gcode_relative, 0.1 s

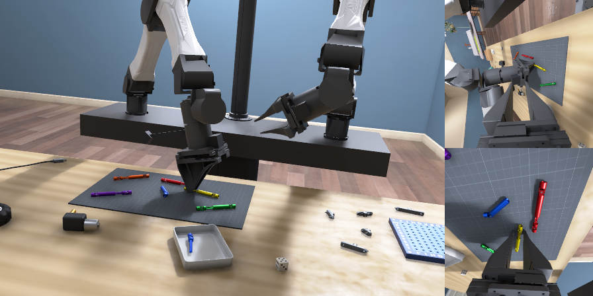R 384 -15 13, 5 26 -96, -99 17 -1, 20. L 358 129 171, 0 -85 -53, 1 53 -85, 26. Camera 1239 241 361, -94 -21 -27, -24 97 7

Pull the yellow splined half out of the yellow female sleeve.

T1 G91 G1 X-1.5 Y0.3 Z-0.1 A0.1 B0.4 C0.0 S0.0
